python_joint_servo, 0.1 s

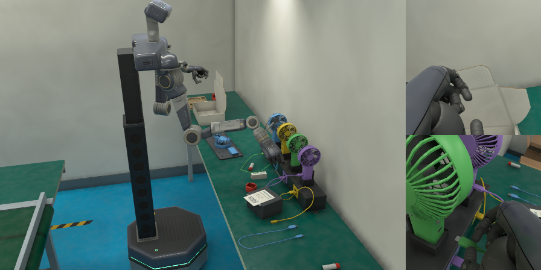R joints 39 26 -22 75 -20 -65 80, 557 -482 124, 42 1 -91, 9 -100 3, 2, tips 20 34 107, 18 58 108, 6 45 62, -10 44 56, -22 42 51. L joints 10 -2 51 137 48 -90 -15, 351 349 305, 44 -16 -88, -87 -34 -36, 17, tips 17 -25 106, 17 -70 108, 6 -44 74, -10 -41 66, -21 -39 60. Torso joints 692. Base. Camera -95 -1991 1051, 16 89 -43, 98 -20 -4
right.servo_j([0.683, 0.456, -0.391, 1.310, -0.349, -1.134, 1.400])
right.gripper.move(0.002)
right.move_thumb(0.020, 0.034, 0.107)
right.move_index(0.018, 0.058, 0.108)
right.move_middle(0.006, 0.045, 0.062)
right.move_ring(-0.010, 0.044, 0.056)
right.move_little(-0.022, 0.042, 0.051)
left.servo_j([0.182, -0.043, 0.895, 2.399, 0.842, -1.568, -0.264])
left.gripper.move(0.017)
left.move_thumb(0.017, -0.025, 0.106)
left.move_index(0.017, -0.070, 0.108)
left.move_middle(0.006, -0.044, 0.074)
left.move_ring(-0.010, -0.041, 0.066)
left.move_little(-0.021, -0.039, 0.060)
torso.move(0.692)
base.move(0.000, 0.000, 0.000)

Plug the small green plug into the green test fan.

right.servo_j([0.681, 0.460, -0.390, 1.305, -0.349, -1.134, 1.402])
right.gripper.move(0.000)
right.move_thumb(0.020, 0.041, 0.104)
right.move_index(0.019, 0.052, 0.105)
right.move_middle(0.006, 0.045, 0.063)
left.move_ring(-0.010, -0.040, 0.066)
